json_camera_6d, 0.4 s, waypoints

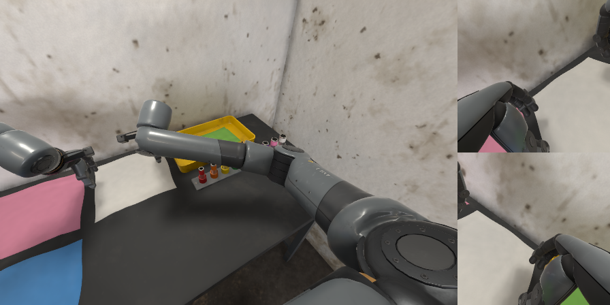R -260 1 634, -5 76 65, -50 -59 64, 52, tips 16 12 123, 27 81 125, 6 81 125, -16 81 121. L -430 75 557, 4 71 70, 52 59 -62, 52, tips 17 -12 123, 27 -81 125, 6 -81 124, -16 -81 121. Base. Camera 1312, 0 -74 -68
{"right": {"position": [-0.260, 0.001, 0.634], "rotation": [-0.865, 0.294, -0.407, -0.500, -0.586, 0.638], "gripper": 0.052, "thumb": [0.016, 0.012, 0.123], "index": [0.027, 0.081, 0.125], "middle": [0.006, 0.081, 0.125], "ring": [-0.016, 0.081, 0.121]}, "left": {"position": [-0.430, 0.075, 0.557], "rotation": [0.856, -0.385, 0.346, 0.516, 0.588, -0.623], "gripper": 0.052, "thumb": [0.017, -0.012, 0.123], "index": [0.027, -0.081, 0.125], "middle": [0.006, -0.081, 0.124], "ring": [-0.016, -0.081, 0.121]}, "base": [0.000, 0.000, 0.000]}

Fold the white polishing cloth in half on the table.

{"right": {"position": [-0.267, 0.042, 0.668], "rotation": [-0.860, 0.297, -0.415, -0.507, -0.587, 0.631], "gripper": 0.052, "thumb": [0.016, 0.012, 0.123], "index": [0.027, 0.081, 0.125], "middle": [0.006, 0.080, 0.124], "ring": [-0.016, 0.081, 0.121]}, "left": {"position": [-0.438, 0.115, 0.590], "rotation": [0.850, -0.386, 0.357, 0.525, 0.581, -0.622], "gripper": 0.052, "thumb": [0.017, -0.013, 0.123], "index": [0.026, -0.080, 0.125], "middle": [0.006, -0.081, 0.124], "ring": [-0.016, -0.081, 0.121]}, "base": [0.000, 0.000, 0.000]}
